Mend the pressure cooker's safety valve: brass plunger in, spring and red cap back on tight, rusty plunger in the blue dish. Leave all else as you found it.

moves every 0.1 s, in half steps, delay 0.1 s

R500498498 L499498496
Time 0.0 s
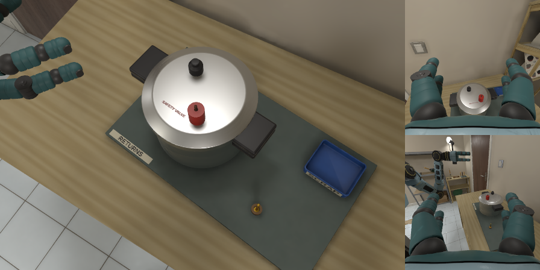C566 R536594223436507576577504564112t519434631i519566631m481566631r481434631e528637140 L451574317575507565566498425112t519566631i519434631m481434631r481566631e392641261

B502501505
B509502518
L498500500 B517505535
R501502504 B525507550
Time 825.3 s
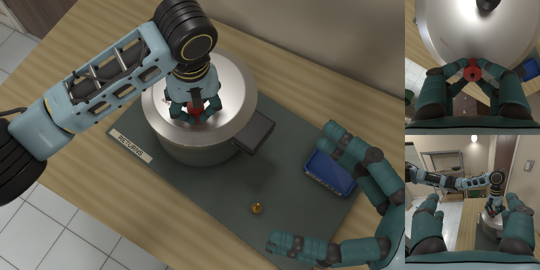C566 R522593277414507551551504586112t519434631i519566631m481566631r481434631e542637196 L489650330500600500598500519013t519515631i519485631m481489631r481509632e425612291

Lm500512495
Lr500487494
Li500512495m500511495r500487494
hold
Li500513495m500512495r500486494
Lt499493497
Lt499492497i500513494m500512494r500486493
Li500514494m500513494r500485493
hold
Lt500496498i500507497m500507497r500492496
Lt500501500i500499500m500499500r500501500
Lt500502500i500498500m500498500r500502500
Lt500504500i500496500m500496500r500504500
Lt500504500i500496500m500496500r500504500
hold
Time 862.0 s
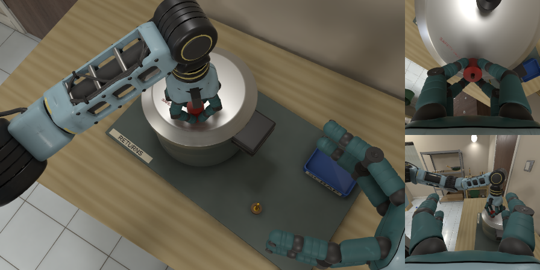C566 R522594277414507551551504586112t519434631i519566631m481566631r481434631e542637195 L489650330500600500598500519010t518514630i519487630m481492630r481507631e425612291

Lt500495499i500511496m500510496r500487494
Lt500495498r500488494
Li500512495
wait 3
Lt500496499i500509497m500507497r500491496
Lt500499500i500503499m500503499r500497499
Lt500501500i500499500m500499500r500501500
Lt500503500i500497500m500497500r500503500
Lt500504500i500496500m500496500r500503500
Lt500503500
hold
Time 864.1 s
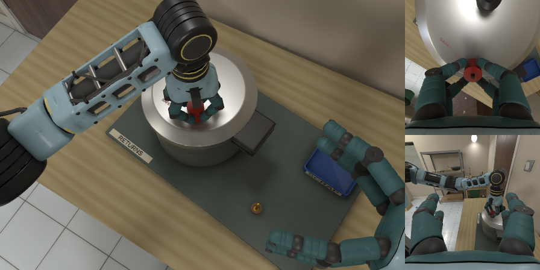C566 R522593277414507551551504586112t519434631i519566631m481566631r481434631e542637196 L489650330500600500598500519013t519514631i519485631m481489632r481511631e425612291

Li500499500m500500499r500495500
Lt500502500r500494500
Lr500494499
Lt500496499i500508498m500508497r500493496
Lt500491497i500514495m500514495r500488493
Li500514495m500514495r500488493
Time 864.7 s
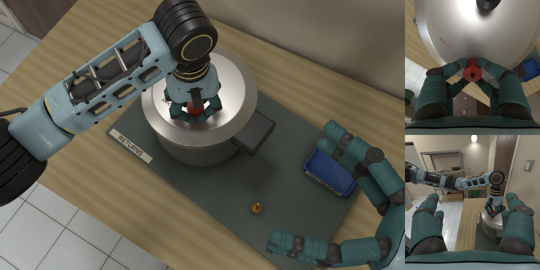C566 R522594277414507551551504586112t519434631i519566631m481566631r481434631e542637196 L489650330500600500598500519012t519514630i519486631m481492630r481508631e425612291

Lr500488494
Li500511496m500510496
hold
Li500512496m500511495
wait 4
Lt499496499i500507497m500506497r500493497
Lt500501500i500500499m500496500r500503499
Lt500504501i500495500m500490501r500509500
Lt500504500i500495500m500489500r500510500
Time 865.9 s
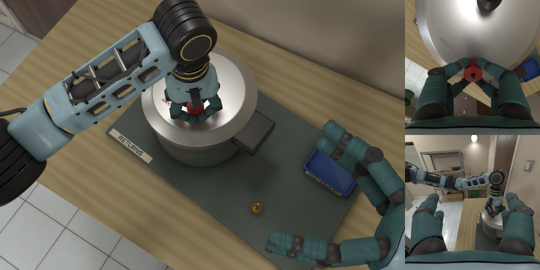C566 R522593277414507551551504586112t519434631i519566631m481566631r481434631e542637196 L489650330500600500598500519013t519515631i519486631m481490631r481511631e425612291

Lt499504500i500495500m500490500r500509500
Lt499502500i500497500m500496500r500505500
Li500499500r500501500
Lt500499500
Li500501500
hold
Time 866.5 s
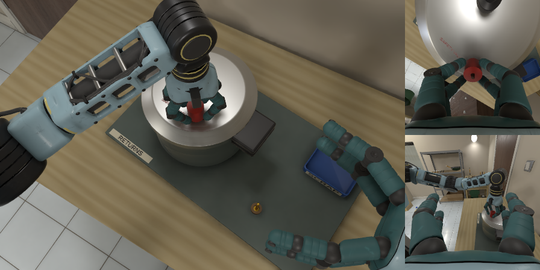C566 R522593277414507551551504586112t519434631i519566631m481566631r481434631e542637196 L489650330500600500598500519019t518518631i519482631m481482631r481518631e425612291

hold
Lt500496500i500504500m500504500r500496500
hold
Lt500496500i500504500m500504500r500496500
Lt500501500i500504500m500504500r500496500
Li500499500m500504500r500496500
Li500499500m500504500r500496500
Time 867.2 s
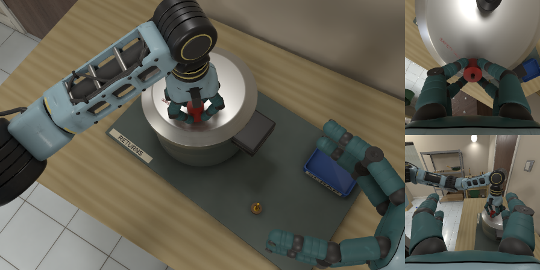C566 R522593277414507551551504586112t519434631i519566631m481566631r481434631e542637196 L489650330500600500598500519015t518516631i519485631m481488631r481513631e425612291

Lm500504500r500496500
Lm500504500r500495500
Lm500505500r500495500
Lm500499500r500494500
Li500501500m500501499r500498499
Lt500495498i500508497m500508496r500492496
Lt500491496i500515494m500515493r500486492
Lt500490497i500515494m500516493r500485493
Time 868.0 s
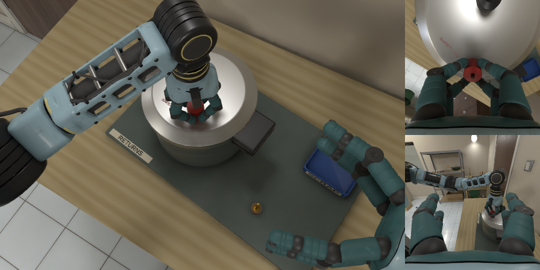C566 R522593277414507551551504586112t519434631i519566631m481566631r481434631e542637196 L489650330500600500598500519011t519514630i519487630m481493630r481508631e425612291

Lt500494498i500511496m500511495r500488495
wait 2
Lt500494498i500511496m500511495r500488494
hold
Lt500497499i500507497m500506497r500493496
Lt500501500i500500499m500496500r500503499
Lt500504501i500495501m500490501r500509500
Lt499504501i500495501m500489501r500510501
Lt499504501i500495501m500490501r500509501
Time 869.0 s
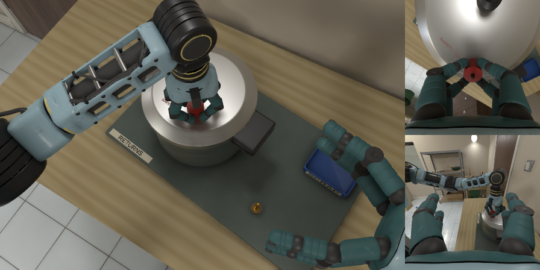C566 R522593277414507551551504586112t519434631i519566631m481566631r481434631e542637196 L489650330500600500598500519016t519517631i519484631m481485631r481514631e425612291

Lt500502500i500498500m500496500r500505500
Lr500501500
Lm500501500
hold
Lt500496500i500505500m500505500r500495500
Lm500505500r500495500
Lt500496500i500505500m500505500r500495500
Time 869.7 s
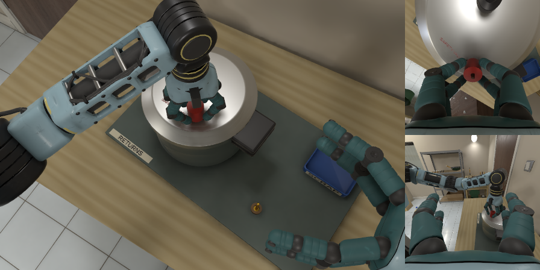C566 R522593277414507551551504586112t519434631i519566631m481566631r481434631e542637196 L489650330500600500598500519016t519517631i519484631m481484631r481516631e425612291

Lt500496500i500505500m500505500r500495500
Lt500501500i500500499m500505500r500495500
Li500499500m500505500r500495500
Lm500505500r500494500
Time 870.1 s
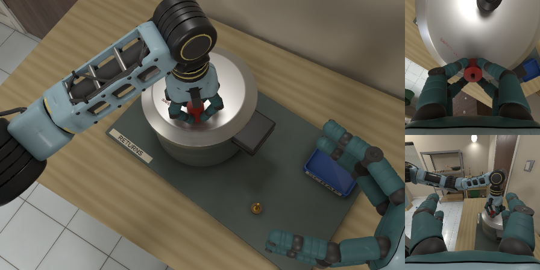C566 R522593277414507551551504586112t519434631i519566631m481566631r481434631e542637196 L489650330500600500598500519014t519515631i519485631m481489631r481511632e425612291

Lm500500499r500494500
Lt500498499i500503499m500504498r500496498
Lt500494498i500510496m500510495r500490495
Lt500490496i500517493m500517492r500484491
Lm500515493
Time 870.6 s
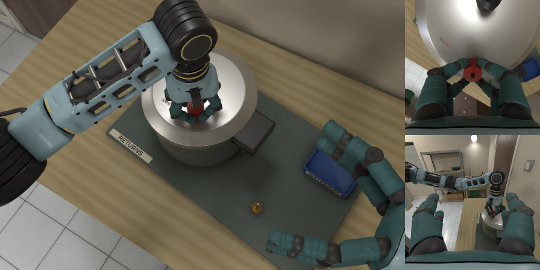C566 R522594277414507551551504586112t519434631i519566631m481566631r481434631e542637196 L489650330500600500598500519011t519514630i519487631m481492630r481508631e425612291

Lt500494498i500512495m500511495r500488494
Lm500511495
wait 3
Lt499496499i500508497m500508497r500491496
Lt500499500i500503499m500503499r500497499
Lt500501500i500499500m500499500r500501500
Lt500503500i500497500m500497500r500503500
Lt500504500i500497500m500496500r500503500
hold
Lr500502500
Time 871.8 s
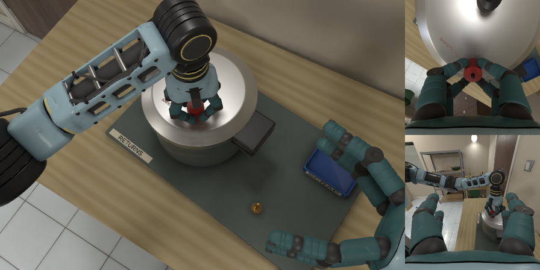C566 R522593277414507551551504586112t519434631i519566631m481566631r481434631e542637196 L489650330500600500598500519016t519517630i519484631m481489631r481511631e425612291

Lt500498499
Lr500501499
Lr500501499
Lt500499500
hold
Lt499499501i500505500m500504500r500497500
hold
Lt499498501m500504500r500497501
Lt500503501i500499500m500499500r500496501
Lr500495500
Lr500494500
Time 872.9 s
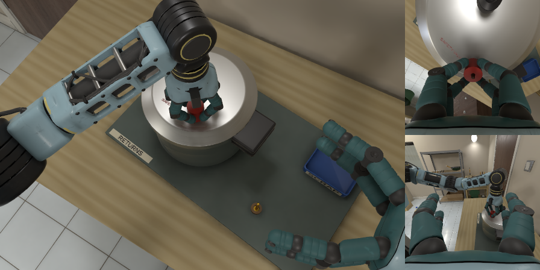C566 R522593277414507551551504586112t519434631i519566631m481566631r481434631e542637196 L489650330500600500598500519015t519516631i519485632m481489631r481511632e425612291

Lt500498499i500504499m500504499r500496498
Lt500492498i500511496m500511496r500490495
Lt500488496i500518493m500517493r500484492
Lt500491497m500514493
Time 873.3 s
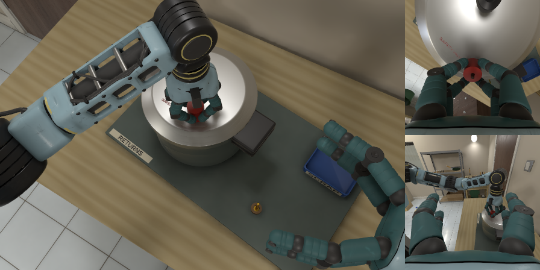C566 R522593277414507551551504586112t519434631i519566631m481566631r481434631e542637196 L489650330500600500598500519011t519514630i519487631m481492630r481508631e425612291

Lt500494498i500513495m500511495r500487494
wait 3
Lt500496499i500509497m500508497r500490496
Lt500499500i500503499m500503499r500497499
Lt500501500i500499500m500499500r500501500
Lt500503500i500497500m500497500r500503500
Lt500504500i500496500m500496500r500504500
hold
hold
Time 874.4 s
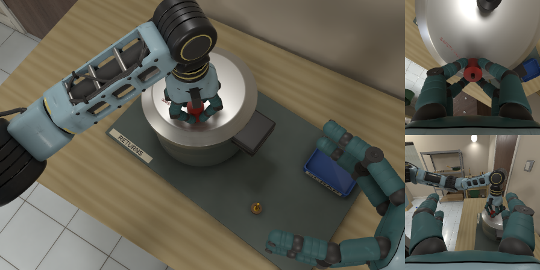C566 R522593277414507551551504586112t519434631i519566631m481566631r481434631e542637196 L489650330500600500598500519018t519518631i519483631m481488631r481512632e425612291

Lt500498499r500502499
Lr500501499
Lt500498500
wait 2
Lt499497501i500506500m500504500r500496500
hold
Lt500499500m500504500
Lt500501500i500500499m500499500r500496500
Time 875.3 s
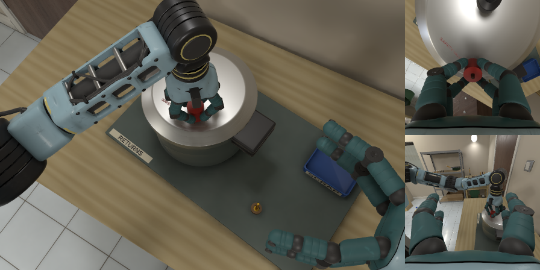C566 R522593277414507551551504586112t519434631i519566631m481566631r481434631e542637196 L489650330500600500598500519014t519515631i519486632m481489631r481511631e425612291

Li500500499r500495500
Lt500501500r500495500
Lr500494500
Lt500496499i500506498m500505498r500495498
Lt500492497i500513495m500512495r500488494
Lt500488495i500519492m500518492r500482490
Lt500491497i500516494m500513494r500485492
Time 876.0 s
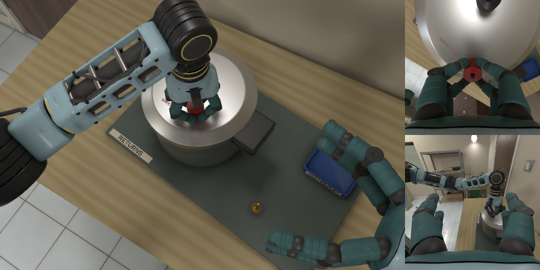C566 R522593277414507551551504586112t519434631i519566631m481566631r481434631e542637196 L489650330500600500598500519008t519512630i519488631m481493630r481507631e425612291

Lt499494498i500512495m500510496r500488494
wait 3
Lt500495499i500509497m500507497r500490496
Lt500498500i500503499m500503499r500497499
Lt500501500i500499500m500499500r500501500
Lt500503500i500497500m500497500r500503500
Lt500505500i500496500m500495500r500504500
hold
hold
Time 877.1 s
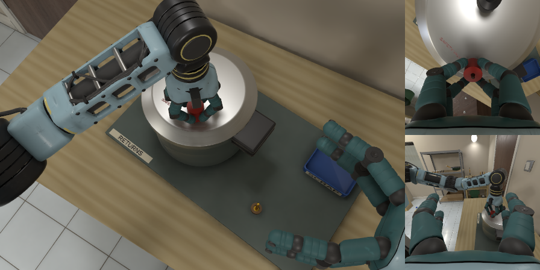C566 R522593277414507551551504586112t519434631i519566631m481566631r481434631e542637196 L489650330500600500598500519018t519517631i519483631m481488631r481512632e425612291

Lt500499499i500500499r500502499
Lr500502499
hold
Lt500499500r500501500
Li500499500m500497500r500504500
Lt499497501i500503501m500504500r500496500
Lm500504500
Lt500497500
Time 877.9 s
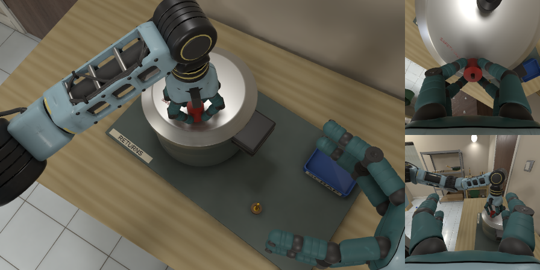C566 R522593277414507551551504586112t519434631i519566631m481566631r481434631e542637196 L489650330500600500598500519014t519515631i519485631m481488631r481513631e425612291

Lt500502500i500505500m500504500r500495500
Li500500499m500499500r500495500
Lm500499500r500495500
Lr500494499
Lt500497499i500506498m500505498r500494497
Lt500492497i500513496m500512495r500488494
Lt500488496i500519493m500518492r500483491
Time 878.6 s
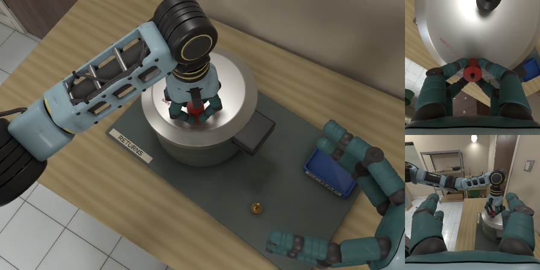C566 R522594277414507551551504586112t519434631i519566631m481566631r481434631e542637196 L489650330500600500598500519014t519515631i519486631m481490630r481508631e425612291

Lt500492497i500516494m500513494r500485492
Lt500495498i500512496m500509496r500487494
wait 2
Li500512495
Lt500496498i500509496m500507497r500490495
Lt500499500i500503499m500502499r500497499
Lt500501500i500499500m500499500r500501500
Lt500503500i500497500m500497500r500503500
Lt500504500i500497500m500496500r500503500
Lm500497500
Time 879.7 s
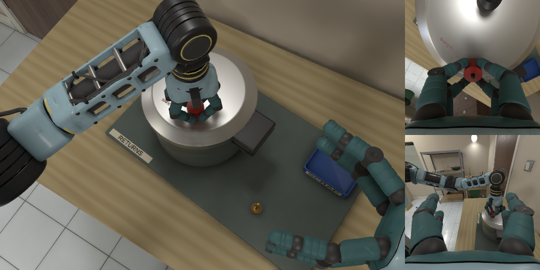C566 R522593277414507551551504586112t519434631i519566631m481566631r481434631e542637196 L489650330500600500598500519014t519515630i519486631m481490630r481510631e425612291

Li500498500r500502500
Lt500498500
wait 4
Lt499497501i500505500m500503501r500495500
hold
Lt499502501i500505500m500503501r500495500
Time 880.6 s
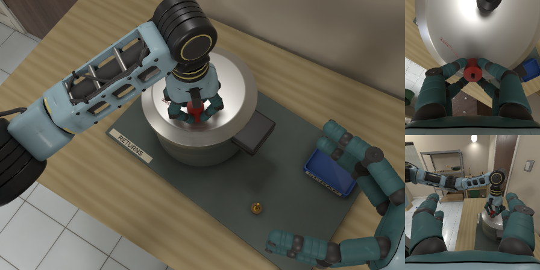C566 R522593277414507551551504586112t519434631i519566631m481566631r481434631e542637196 L489650330500600500598500519014t519514631i519485631m481489631r481511631e425612291

Li500500499m500499500r500494499
Lt500495498i500507497m500506497r500492496
Lt500489496i500513494m500512494r500487493
Li500513495r500488494
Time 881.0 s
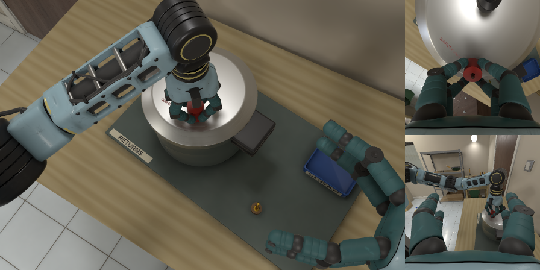C566 R522593277414507551551504586112t519434631i519566631m481566631r481434631e542637196 L489650330500600500598500519012t518514631i519486631m481490631r481508631e425612291

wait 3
Lm500510496r500489495
Lt500495498i500509497m500508497r500492496
Lt500498499i500503499m500503499r500497499
Lt500501500i500499500m500499500r500501500
Lt500503500i500497500m500497500r500503500
Lt500504500i500496500m500496500r500504500
hold
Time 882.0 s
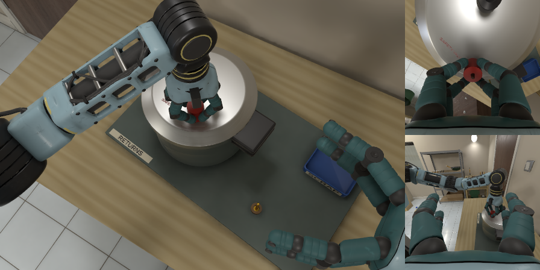C566 R522593277414507551551504586112t519434631i519566631m481566631r481434631e542637196 L489650330500600500598500519015t519516630i519484631m481489630r481511631e425612291

hold
Lt500499500i500501500
hold
Lr500501499
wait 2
Lt500497501i500504501m500503501r500497501
Lr500497501
Lt500496500i500505500m500504500r500496500
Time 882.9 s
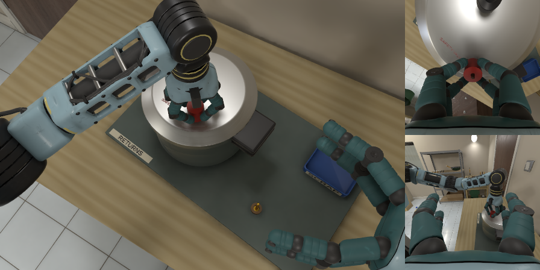C566 R522593277414507551551504586112t519434631i519566631m481566631r481434631e542637196 L489650330500600500598500519013t519514631i519486632m481489631r481512631e425612291

Lt500501500i500500499m500505500r500495500
Lm500501500r500494500
hold
Lt499497499i500504499m500504498r500496498
Lt499492497i500511496m500511495r500491495
Lt500488496i500518493m500517492r500485492
Lt500490496
Lt500493497i500512495m500512495r500489495
